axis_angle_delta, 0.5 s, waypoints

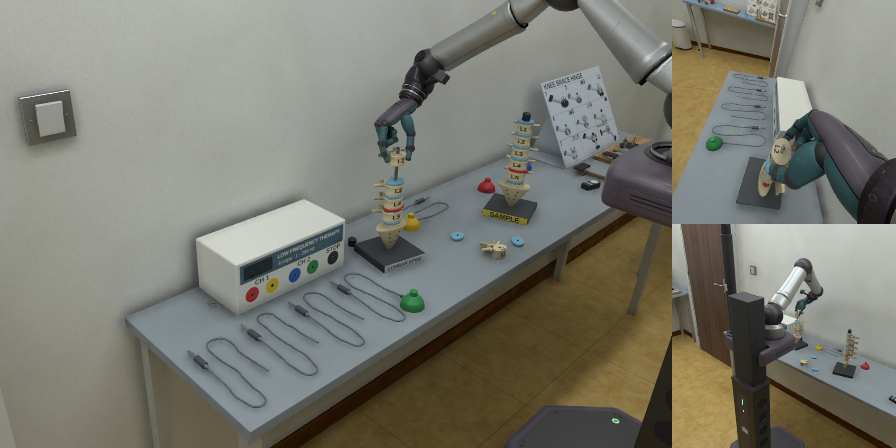R 590 257 269, -32 14 -93, 38 93 1, 25, tips 16 19 124, 14 71 125, 6 45 63, -10 43 56, -22 42 50. Base. Camera -308 1357 817, 62 -63 -46, -70 -72 4

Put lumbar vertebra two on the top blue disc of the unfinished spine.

position: 0.1 0.0 -4.0; rotation: -0.39 -0.68 -0.63 0.1; gripper: 1.0; thumb: -0.1 1.3 -0.2; index: 0.2 -1.4 -0.3; middle: 0.0 -0.1 0.1; ring: 0.0 0.0 0.0; little: 0.1 -0.1 0.1
base: 0.0 0.0 0.0
